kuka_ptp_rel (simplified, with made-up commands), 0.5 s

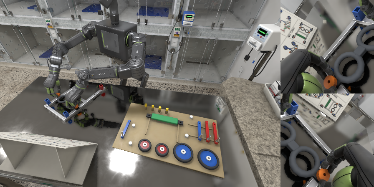R joints 63 33 -63 97 43 -73 42, 573 -101 47, 4 2 -100, 96 26 4, 19, tips 14 31 124, 24 65 125, 6 65 124, -9 40 58, -21 40 53. L joints 88 34 -98 95 56 -55 54, 576 90 45, 3 0 -100, -95 32 -3, 19, tips 16 -29 124, 24 -63 125, 6 -64 124, -10 -40 59, -21 -40 53. Torso joints 438. Base. Camera 870 755 725, -61 -39 -69, -54 84 1

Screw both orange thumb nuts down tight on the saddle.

R: PTP_REL {A1 0.33, A2 -11.46, A3 -0.41, A4 -4.38, A5 -16.12, A6 -25.28, A7 31.82}
R: GRIP(4.1)
R: SET_thumb({thumb_x -0.4, thumb_y -1.5, thumb_z 0.5})
R: SET_middle({middle_x 0.3, middle_y 1.0, middle_z 0.6})
R: SET_ring({ring_x -0.9, ring_y 1.7, ring_z -2.0})
R: SET_little({little_x -0.4, little_y 1.6, little_z -2.0})
L: PTP_REL {A1 -2.89, A2 0.60, A3 5.05, A4 -13.52, A5 40.44, A6 6.95, A7 -67.86}
L: GRIP(4.2)
L: SET_thumb({thumb_x -0.1, thumb_y -3.0, thumb_z -0.5})
L: SET_index({index_x -0.1, index_y 1.3, index_z -0.4})
L: SET_middle({middle_x -0.8, middle_y 2.8, middle_z 0.3})
L: SET_ring({ring_x -0.8, ring_y -1.7, ring_z -2.2})
L: SET_little({little_x -0.3, little_y -0.9, little_z -1.0})
SET_torso({t1 -1.3})
